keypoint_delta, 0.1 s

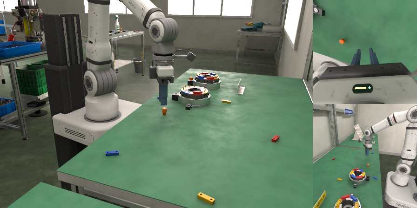R 24 295 832, 0 100 1, 13 1 -99, 25. Base. Camera 389, 0 35 94, 100 -1 0

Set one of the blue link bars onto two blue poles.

R461501447500500498501500498 B500500500
